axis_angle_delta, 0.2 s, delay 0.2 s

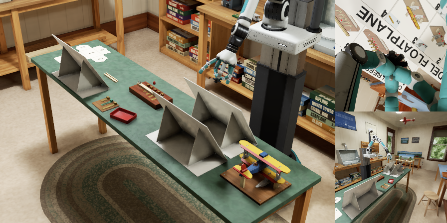R 650 87 328, 51 -8 -86, 34 93 12, 0, tips 0 -7 132, 89 -29 145, 6 6 133, -5 8 132, -89 -29 145. Base. Camera 2261 1316 1395, -61 -59 -53, -70 71 0

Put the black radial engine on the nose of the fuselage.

position: -0.2 -0.6 0.2; rotation: 0.85 -0.43 -0.31 0.3; gripper: 0.0; thumb: -0.1 0.5 -0.3; index: 0.0 0.0 0.0; middle: -0.7 -0.5 -0.6; ring: 0.3 -0.6 -0.4; little: 0.0 0.0 0.0
base: -1.9 7.7 -0.2
